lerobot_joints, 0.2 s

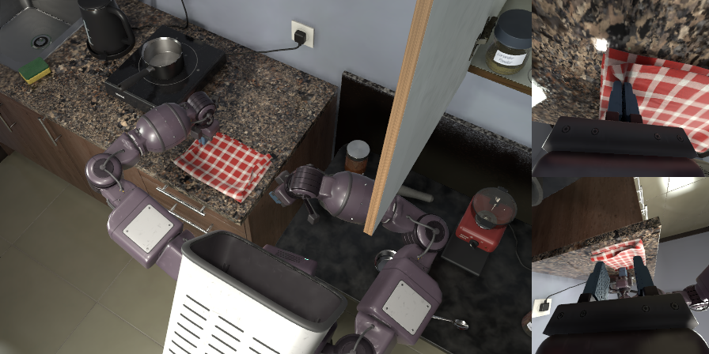R joints 141 36 -54 113 89 -84 30, 569 160 1041, 9 52 -85, -99 17 0, 40. L joints 98 117 -49 105 -77 90 20, 666 518 934, -1 10 -100, 0 -100 -10, 2. Torso joints 22. Camera -91 -282 2383, 43 32 -85, 54 -84 -5
{"right_j1.pos": 140.5, "right_j2.pos": 35.7, "right_j3.pos": -54.0, "right_j4.pos": 113.1, "right_j5.pos": 89.0, "right_j6.pos": -83.7, "right_j7.pos": 29.7, "right_grip.pos": 42, "left_j1.pos": 98.4, "left_j2.pos": 116.9, "left_j3.pos": -48.9, "left_j4.pos": 104.5, "left_j5.pos": -77.4, "left_j6.pos": 90.2, "left_j7.pos": 20.1, "left_grip.pos": 3, "t1.pos": 22.3}

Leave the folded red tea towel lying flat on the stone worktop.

{"right_j1.pos": 140.5, "right_j2.pos": 35.7, "right_j3.pos": -54.0, "right_j4.pos": 113.1, "right_j5.pos": 89.0, "right_j6.pos": -83.7, "right_j7.pos": 29.7, "right_grip.pos": 42, "left_j1.pos": 98.3, "left_j2.pos": 116.9, "left_j3.pos": -49.0, "left_j4.pos": 104.1, "left_j5.pos": -77.5, "left_j6.pos": 90.2, "left_j7.pos": 19.7, "left_grip.pos": 13, "t1.pos": 22.3}
